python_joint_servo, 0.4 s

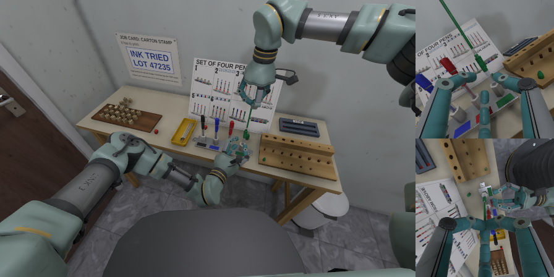R joints 111 31 -105 85 -105 106 83, 549 -178 255, 0 0 -100, -43 90 0, 0, tips 0 -7 132, 7 4 132, -6 4 133. L joints 69 3 -126 99 -10 -94 -121, 515 -148 84, 82 -57 0, -57 -82 0, 36, tips 0 26 147, 22 -13 147, -22 -13 146. Torso joints 362. Base. Camera 105 -5 594, 66 -3 -75, -5 -100 0
right.servo_j([1.938, 0.536, -1.835, 1.492, -1.840, 1.849, 1.453])
right.gripper.move(0.000)
right.move_thumb(0.000, -0.007, 0.132)
right.move_index(0.007, 0.004, 0.132)
right.move_middle(-0.006, 0.004, 0.133)
left.servo_j([1.209, 0.056, -2.205, 1.727, -0.169, -1.639, -2.104])
left.gripper.move(0.036)
left.move_thumb(0.000, 0.026, 0.147)
left.move_index(0.022, -0.013, 0.147)
left.move_middle(-0.022, -0.013, 0.146)
torso.move(0.362)
base.move(0.000, 0.000, 0.000)

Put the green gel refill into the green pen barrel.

right.servo_j([1.923, 0.538, -1.835, 1.497, -1.846, 1.836, 1.463])
right.move_thumb(0.000, -0.003, 0.129)
right.move_index(-0.001, 0.000, 0.125)
right.move_middle(0.002, 0.001, 0.127)
left.move_index(0.023, -0.013, 0.147)
